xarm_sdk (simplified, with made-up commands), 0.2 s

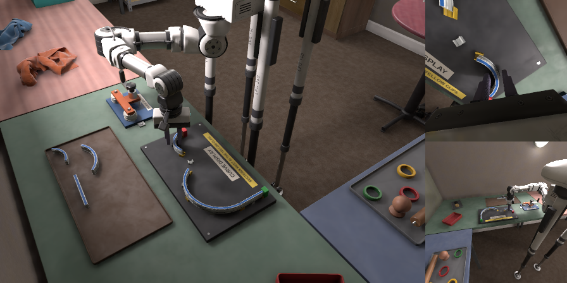R 553 185 42, 0 0 -100, 81 -58 0, 26. Base. Camera 971 872 809, -47 -55 -70, -77 64 1
arm.set_servo_cartesian([553.3, 185.4, 42.4, -179.9, -0.1, 54.4])
arm.set_gripper_position(200)
base.move(0.0, 0.0, 0.0)

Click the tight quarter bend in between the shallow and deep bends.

arm.set_servo_cartesian([553.3, 185.4, 42.5, -180.0, 0.0, 54.4])
base.move(0.0, 0.2, 0.0)
